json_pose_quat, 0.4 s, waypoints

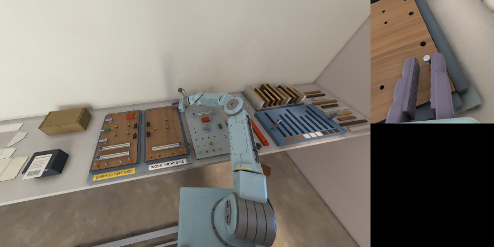R 723 290 42, 5 94 -33, 100 -5 0, 14. Base. Head 2 49. Camera 18 187 657, 65 2 -76, 3 -100 0
{"arm": {"position": [0.723, 0.290, 0.042], "rotation": [0.399, -0.590, -0.563, -0.419], "gripper": 0.014}, "base": [0.000, 0.000, 0.000], "head": [0.026, 0.863]}

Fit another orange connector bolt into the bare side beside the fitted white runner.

{"arm": {"position": [0.706, 0.284, 0.103], "rotation": [0.361, -0.608, -0.593, -0.385], "gripper": 0.058}, "head": [0.025, 0.862]}
